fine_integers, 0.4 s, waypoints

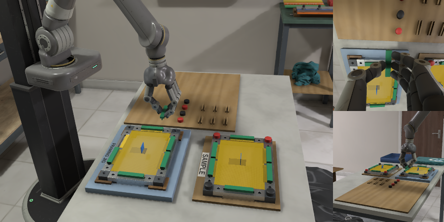R 573 -24 120, 7 2 -100, 96 28 7, 11, tips 0 -18 175, 30 16 178, 0 16 178, -30 16 178. Camera 1164 -1023 782, -43 75 -50, 88 48 -5
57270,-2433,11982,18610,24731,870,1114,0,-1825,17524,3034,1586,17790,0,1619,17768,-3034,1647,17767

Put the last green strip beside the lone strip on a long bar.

50342,-13577,10799,18610,24732,869,0,0,-849,17158,3034,990,17591,0,1031,17571,-3034,1058,17570
